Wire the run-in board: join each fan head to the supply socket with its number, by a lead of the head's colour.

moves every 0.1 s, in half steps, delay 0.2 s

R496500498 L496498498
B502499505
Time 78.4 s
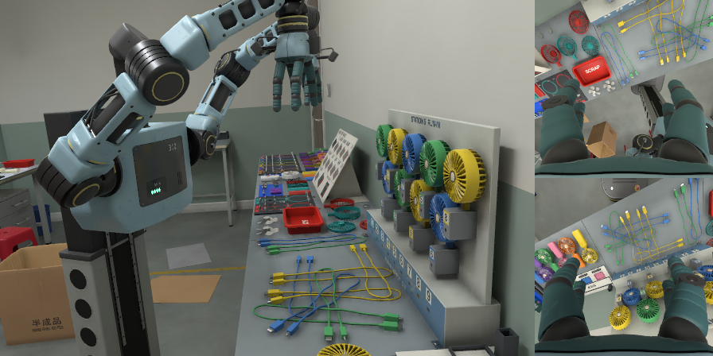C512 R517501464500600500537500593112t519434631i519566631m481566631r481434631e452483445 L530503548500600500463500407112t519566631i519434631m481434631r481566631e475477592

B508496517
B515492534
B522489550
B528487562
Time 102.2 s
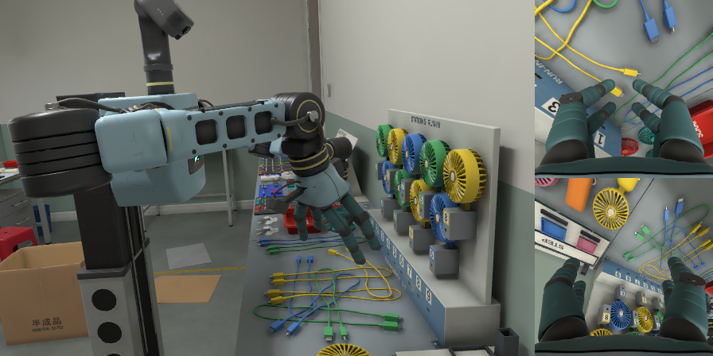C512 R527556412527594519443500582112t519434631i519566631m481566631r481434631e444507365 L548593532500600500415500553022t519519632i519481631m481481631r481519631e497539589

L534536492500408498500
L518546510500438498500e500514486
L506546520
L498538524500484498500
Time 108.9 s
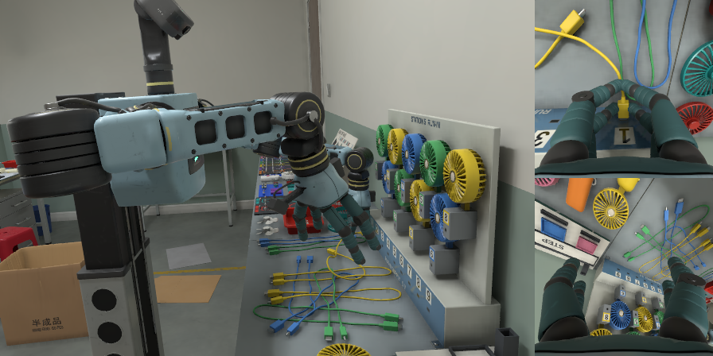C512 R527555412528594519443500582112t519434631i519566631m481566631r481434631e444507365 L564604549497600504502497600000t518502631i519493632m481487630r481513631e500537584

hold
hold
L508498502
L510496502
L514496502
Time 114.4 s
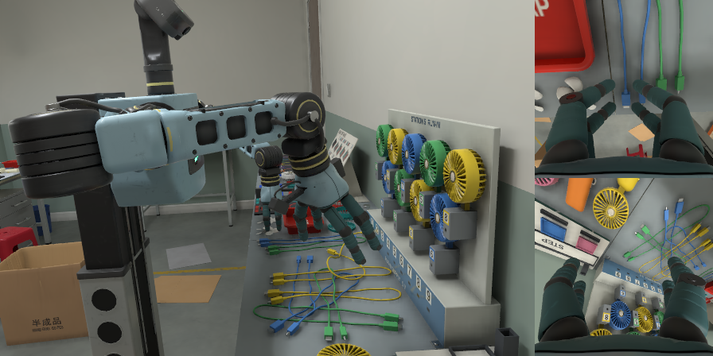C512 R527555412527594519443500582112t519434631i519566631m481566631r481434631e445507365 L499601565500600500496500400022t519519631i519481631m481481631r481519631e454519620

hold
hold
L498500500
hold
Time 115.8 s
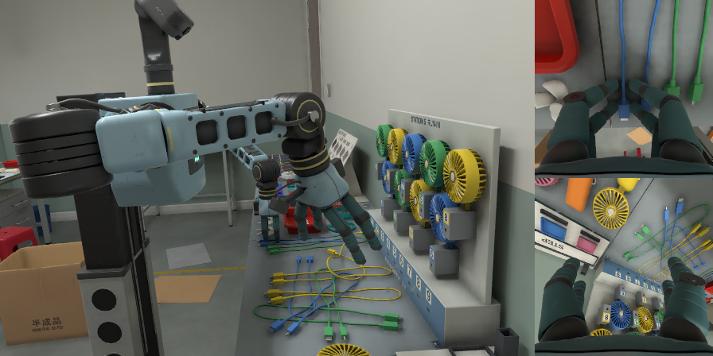C512 R527555412527594519443500582112t519434631i519566631m481566631r481434631e445507365 L498611564501600500497500400012t519514631i519486631m481485631r481515631e455523619

L498504500t500495500i500505500
Lt500495500i500505500
Lt500495500i500505500
Lt500494500i500506500
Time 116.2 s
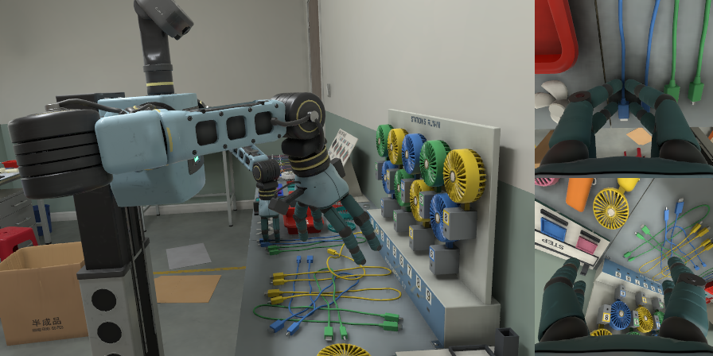C512 R527556412527594519443500582112t519434631i519566631m481566631r481434631e445507365 L498611564501600500497500400001t519508631i519491631m481484631r481515631e455524619

Lt500493499i500507499
L498504500i500508499
Lt500490495i500513494m500511496r500489496
Lt500477486i500532479m500531483r500469483
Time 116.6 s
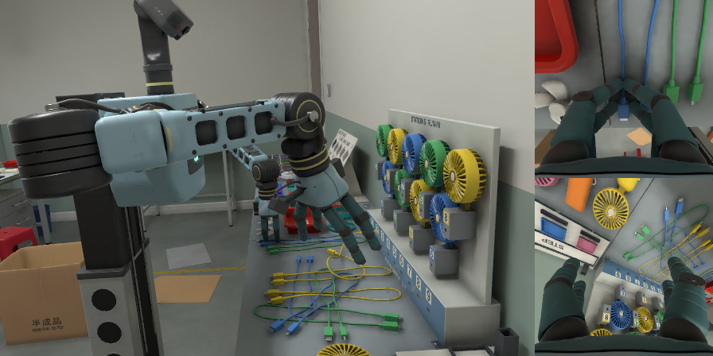C512 R527556412527594519443500582112t519434631i519566631m481566631r481434631e445507365 L498611564502600500497500400000t519506633i519491633m481484632r481515632e455524619

Lt500467475i500545460m500544467r500456467
Lt500466472i500548453m500547460r500453460
Li500547454m500546461
L498500500t500468475r500454461
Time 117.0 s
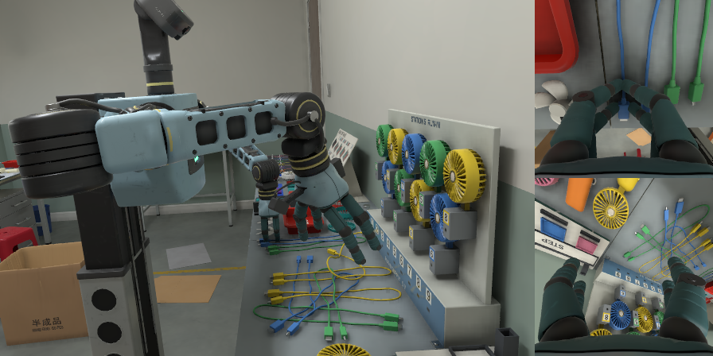C512 R527555412527594519443500582112t519434631i519566631m481566631r481434631e445507365 L498611564502600500497500400000t519502631i519493632m481487631r481513631e455524619

L500492500
L504474500
L510450500500502500500
L524428496500514500500
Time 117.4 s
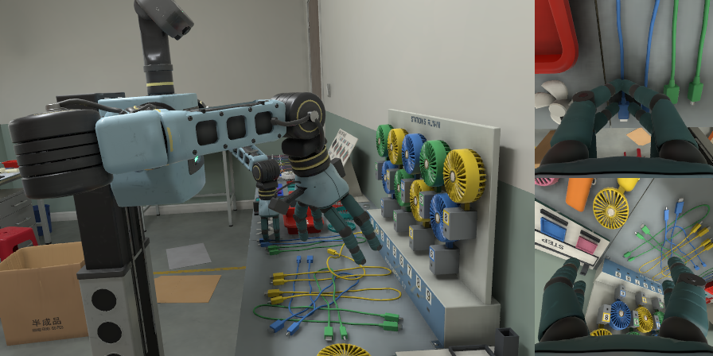C512 R527556412527594519443500582112t519434631i519566631m481566631r481434631e445507365 L498611564502600500497500400000t519502630i519493632m481487631r481513631e455524619

L538412492500534500500
L554408486500564500500
L566412480502596502500e542516490
L576416474502622502500e558526484
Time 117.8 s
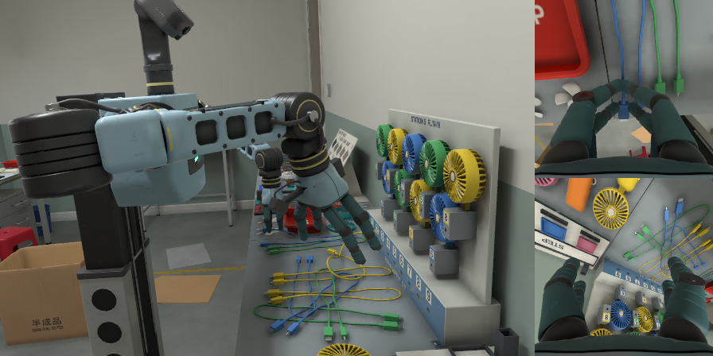C512 R527555412527594519443500582112t519434631i519566631m481566631r481434631e445507365 L502600564502600500488500401000t519501630i519493632m481487631r481513631e455521619

L580420470502638500500
L580424466502644500500
L580430462502646500500
L578450444502648500500
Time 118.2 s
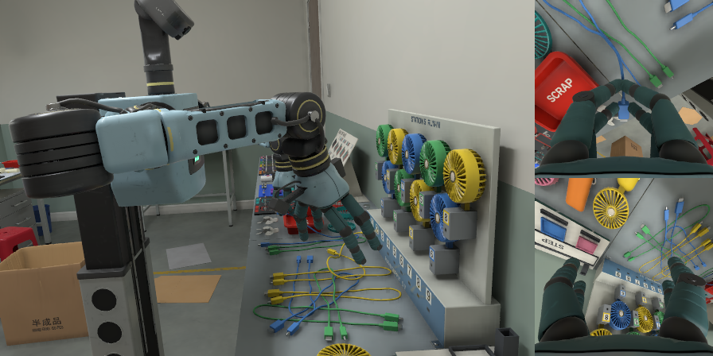C512 R527556412527594519443500582112t519434631i519566631m481566631r481434631e445507365 L514587560501600500432501427000t519501630i519493632m481487631r481513631e462524618

L574474424500648500500
L572504400500648498500
L568526380500648498500
L566540368500648498500e604536398
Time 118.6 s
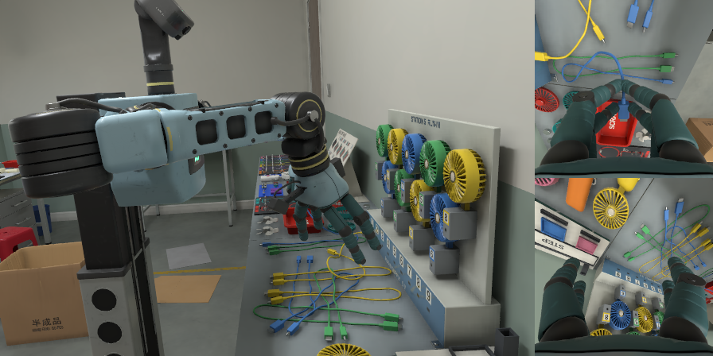C512 R527555412527594519443500582112t519434631i519566631m481566631r481434631e445507365 L527580551500600500400500497000t519501630i519493632m481487631r481513631e476530611

L563548360498648498500
L565552358498648498500
L563554360498646498500
L566554374498632498500
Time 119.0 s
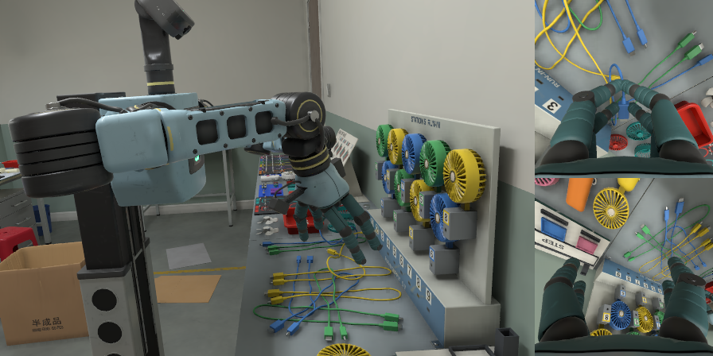C512 R527555412527594519443500582112t519434631i519566631m481566631r481434631e444507365 L537586531499600499427500569000t519501630i519493632m481487631r481513631e492536596

L566554394498612498500
L566552424498580498500
L564552456498550498500
L556546480
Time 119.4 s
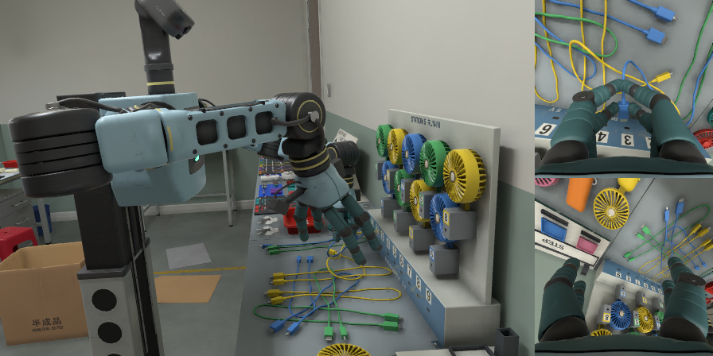C512 R527556411527594519443500582112t519434631i519566631m481566631r481434631e444507365 L548594512498600499488500599000t519501630i519493632m481487631r481513631e504538577

L544536494
L528524500
L516514504
hold
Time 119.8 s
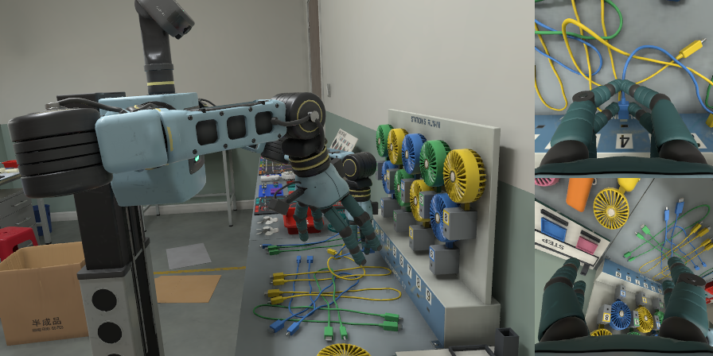C512 R527556412527594519443500582112t519434631i519566631m481566631r481434631e444507365 L557601507498600499503501600000t519501630i519493632m481487631r481513631e507539566

hold
L500500502500500498500
hold
L498500502
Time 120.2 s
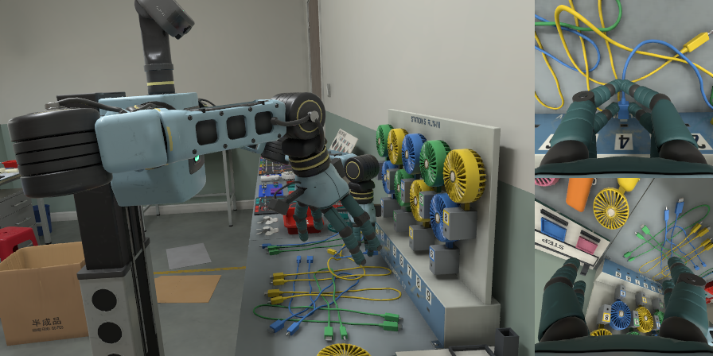C512 R527556411527594519443500582112t519434631i519566631m481566631r481434631e444507365 L558602508499600499503501600000t519501630i519493632m481487631r481513631e507539564

hold
hold
L506500500502498502500
L514500498504496506500
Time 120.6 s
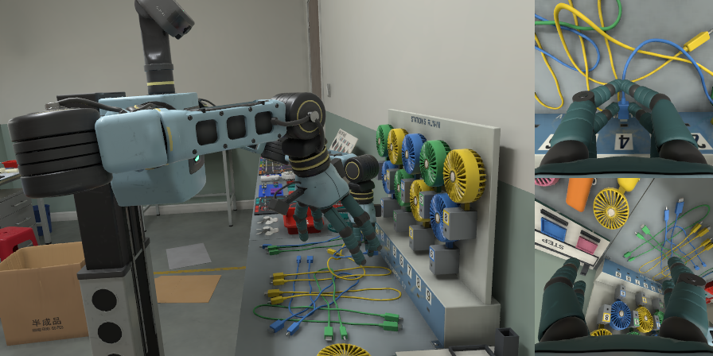C512 R527556411527594519443500582112t519434631i519566631m481566631r481434631e444507365 L558603508499600499503501600000t519501630i519493632m481487631r481513631e507539564

L520502498504496506500
L520504500
L518506502
L516506502
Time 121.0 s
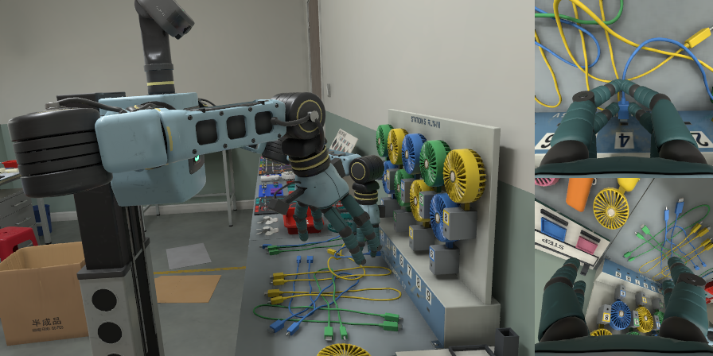C512 R527556411527594519443500582112t519434631i519566631m481566631r481434631e444507365 L561603507496600501502499600000t519501630i519493632m481487631r481513631e508538561

L516504502
L516502502
L516500502
L518500502
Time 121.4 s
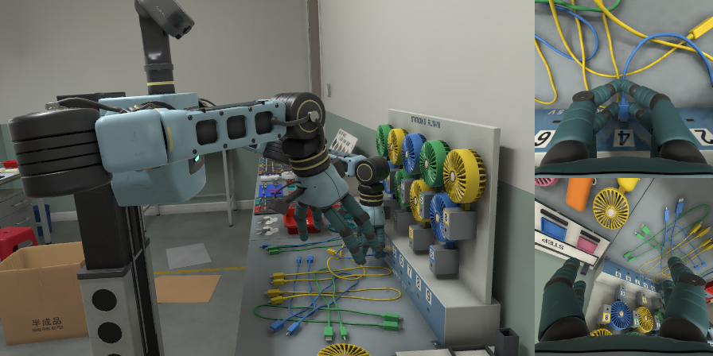C512 R527556412527594519443500582112t519434631i519566631m481566631r481434631e444507365 L564604507496600501501499600000t519501630i519493632m481487631r481513631e509538558

hold
L514500502
hold
hold
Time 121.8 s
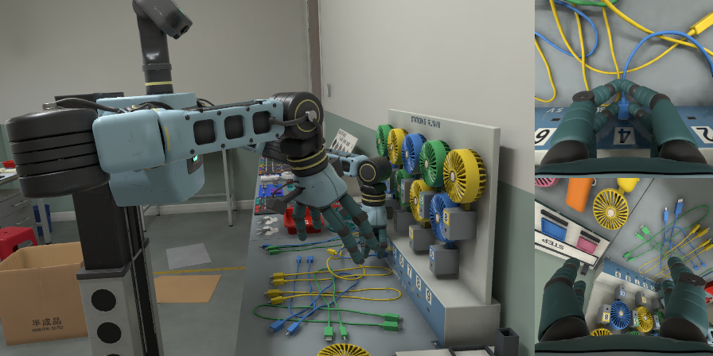C512 R527555412528594519443500582112t519434631i519566631m481566631r481434631e445507365 L565604507496600501501499600000t519501630i519493632m481487631r481513631e509537555

hold
L508500502
hold
L508502502
L510500502
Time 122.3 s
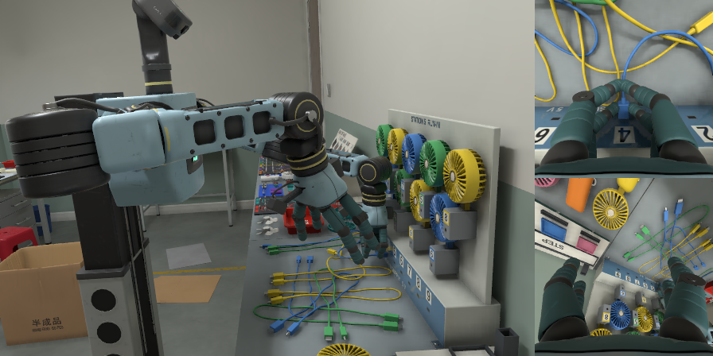C512 R527555412528594519443500582112t519434631i519566631m481566631r481434631e445507365 L565604507496600501501499600000t519501630i519493632m481487631r481513631e509537554

hold
L510500502
hold
hold
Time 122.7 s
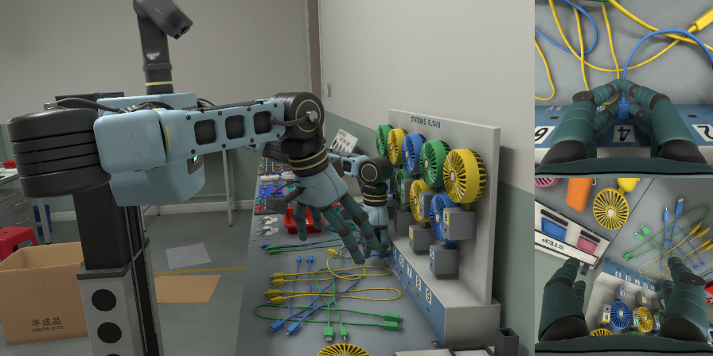C512 R527555412528594519443500582112t519434631i519566631m481566631r481434631e445507365 L566604507496600501501499600000t519501630i519493632m481487631r481513631e509537554

hold
L502500502
L494498502
L492498502
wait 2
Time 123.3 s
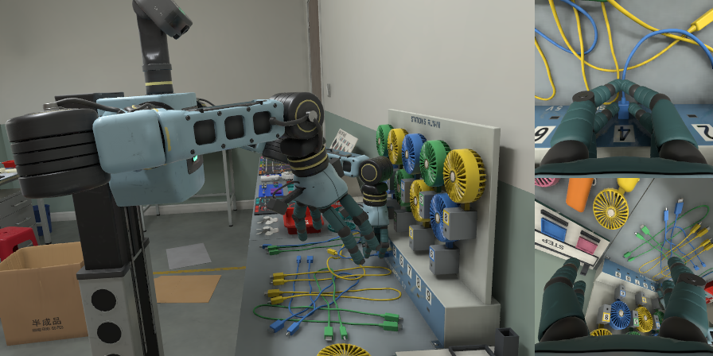C512 R527555411528594519443500582112t519434631i519566631m481566631r481434631e445507365 L566604507496600501501499600000t518501630i519493632m481487631r481513631e509537554

hold
hold
hold
L498498502t500469476i500546455m500545462r500455461
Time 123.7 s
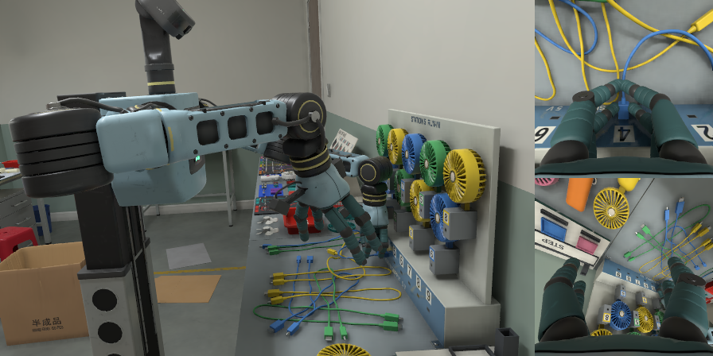C512 R527556411527594519443500582112t519434631i519566631m481566631r481434631e444507365 L565604507496600501501499600000t518501630i519493632m481487631r481513631e509537556

L500498502t500479485i500537470m500537475r500463474
Lt500501497i500511491m500514493r500486493
Lt500517501i500489499m500495500r500505500
Lt500519501i500486500m500492500r500508500
Lt500514502m500492500r500508500
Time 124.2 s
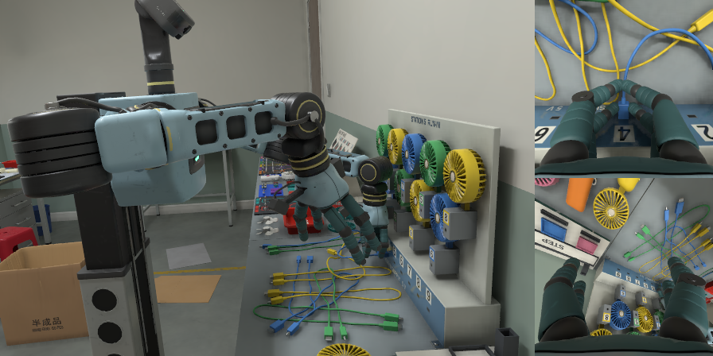C512 R527556411527594519443500582112t519434631i519566631m481566631r481434631e444507365 L565604507496600501501499600000t518505630i519494630m481486631r481514631e509537556

hold
L498498502m500498500r500502500
L496494502
L492488502m500501500r500499500
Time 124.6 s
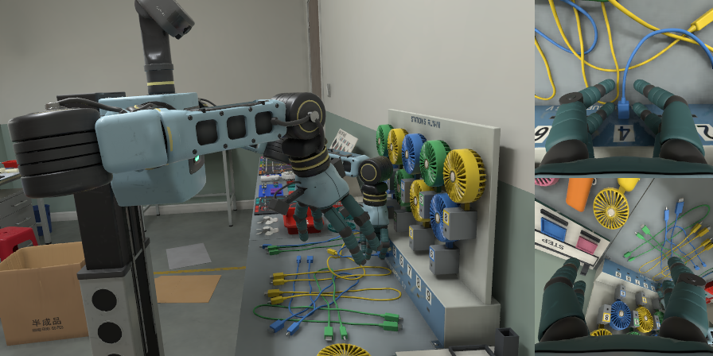C512 R527556412527594519443500582112t519434631i519566631m481566631r481434631e444507365 L566604507496600501501499600024t518520631i519480631m481478631r481521631e509537555

L482476502
L470464502
L450446508500502498500e498490556
L430428516500504498500e494484576
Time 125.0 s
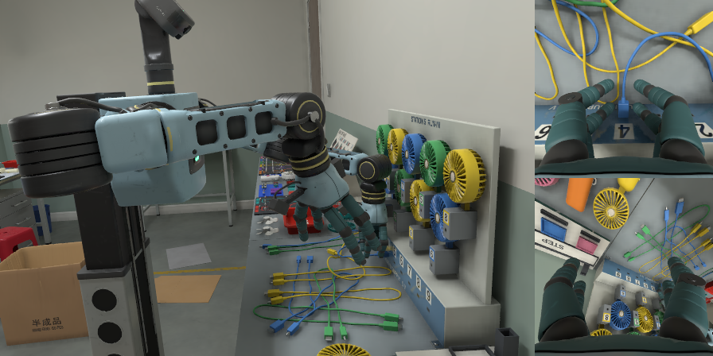C512 R527556411527594519443500582112t519434631i519566631m481566631r481434631e444507365 L564602507496600501501499600025t518521631i519480631m481479631r481521631e509537557

L412408526500510498500
L400394538498514498500
L398392556498520498500
L402402576498522498500
